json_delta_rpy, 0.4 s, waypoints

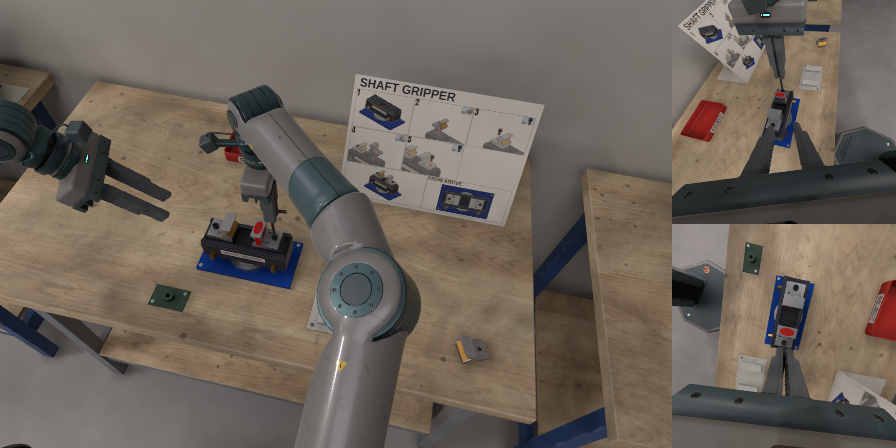R 642 165 198, 0 0 -100, 93 37 0, 5. L 523 321 252, 39 -49 -78, -78 -63 0, 35. Base. Camera 249 -193 941, 49 27 -83, 51 -86 3

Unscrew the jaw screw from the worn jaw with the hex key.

{"right": {"position": {"x": 0.3, "y": 0.0, "z": -5.5}, "rotation": {"roll": -0.1, "pitch": 0.0, "yaw": -1.3}, "grip": 0.00}, "left": {"position": {"x": 0.2, "y": -0.1, "z": -0.1}}, "base": {"forward": 0.0, "left": 0.1, "turn_left": 0.0}}
